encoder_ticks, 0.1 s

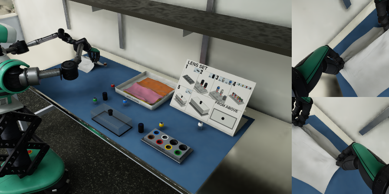R joints 97 34 -79 80 -116 65 -141, 674 -105 65, 4 5 -100, 98 18 5, 0, tips 16 39 125, 20 52 126, 4 51 126, -13 47 122, -28 49 109. L joints 86 26 -62 76 50 -75 35, 682 90 63, 4 -2 -100, -99 16 -5, 0, tips 15 -43 122, 21 -51 125, 4 -51 124, -13 -47 122, -27 -50 110. Torso joints 208. Base. Camera -373 -1602 906, 62 56 -55, 67 -74 0
3156,2432,1144,2958,729,2790,445,0,16,39,125,20,52,126,4,51,126,-13,47,122,-28,49,109,3029,2344,1345,2916,2621,1198,2446,0,15,-43,122,21,-51,125,4,-51,124,-13,-47,122,-27,-50,110,208,0,0,2048

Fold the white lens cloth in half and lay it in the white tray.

3161,2434,1149,2959,732,2792,444,0,17,61,117,20,40,121,4,44,123,-13,47,122,-28,49,109,3033,2345,1349,2920,2624,1192,2447,0,16,-54,118,20,-41,122,5,-48,123,-13,-48,122,-27,-49,110,208,0,0,2048
